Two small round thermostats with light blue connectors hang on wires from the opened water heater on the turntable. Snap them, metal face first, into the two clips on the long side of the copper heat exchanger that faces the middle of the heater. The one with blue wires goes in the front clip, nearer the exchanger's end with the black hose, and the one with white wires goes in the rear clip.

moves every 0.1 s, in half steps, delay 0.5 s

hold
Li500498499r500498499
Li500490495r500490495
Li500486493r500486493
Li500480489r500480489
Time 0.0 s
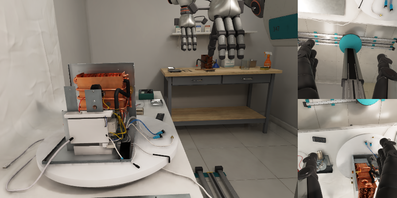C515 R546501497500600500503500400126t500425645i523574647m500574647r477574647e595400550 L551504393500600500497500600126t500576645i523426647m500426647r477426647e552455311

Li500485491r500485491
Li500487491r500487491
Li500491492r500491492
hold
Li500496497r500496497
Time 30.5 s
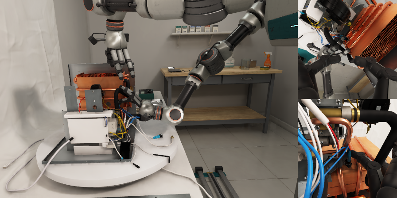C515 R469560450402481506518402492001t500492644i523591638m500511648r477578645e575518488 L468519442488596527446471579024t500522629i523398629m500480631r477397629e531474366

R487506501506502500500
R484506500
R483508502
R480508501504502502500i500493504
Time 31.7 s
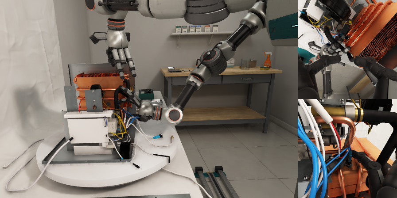C515 R468560450402481505518402489001t500494643i523594635m500512649r477578645e575519485 L469518442488596527446471579024t500522629i523398629m500480631r477397629e531474367

R487504501500504497500r500499500
R489502499500502497500
R492502499499504496500r500498501
R493500498499504496500
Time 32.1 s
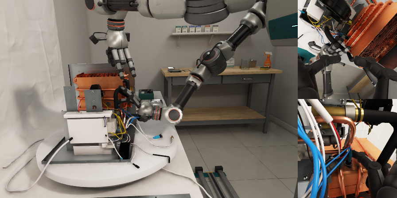C515 R468560450402482505517402489000t500494643i523595634m500512649r477579645e575519485 L469518442488596527446471579024t500522629i523398629m500480631r477397629e531474366

R495500497499502493500
R496500498499502493500
hold
Rm500466479r500498500
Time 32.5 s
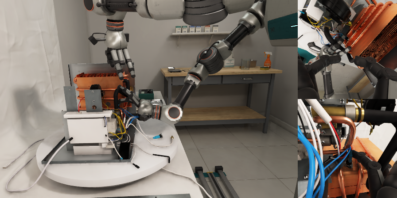C515 R467560450401486506514402489000t500495643i523597633m500512648r477579644e574518489 L468519442488596527446471579024t500522629i523398629m500480631r477397629e531474366

hold
hold
hold
hold
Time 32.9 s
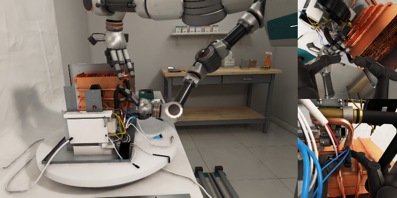C515 R467560450401490507510401490000t500493643i523597632m500511648r477579645e573516492 L467519442489596527446471579024t500522629i523398629m500480631r477397629e531474366

hold
hold
hold
hold
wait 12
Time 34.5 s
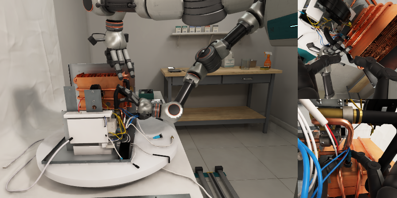C515 R467560449401490507510401490000t500493643i523597632m500511648r477577645e573516492 L467519442489596527446471579024t500522629i523398629m500480631r477397629e531474366

R497500500
R498500501501502502500
hold
R498500504
Rt500517490m500467480
R500500506
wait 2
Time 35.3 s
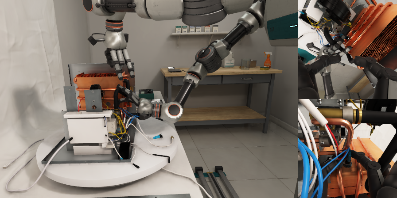C515 R467560449401489507511401490000t500493643i523597633m500510648r477577645e573517492 L467519442489596527446471579024t500522629i523398629m500480631r477397629e531474366

R500500503503502500500
R500500503504504502500
R500502500506504500500
R502502499506502500500
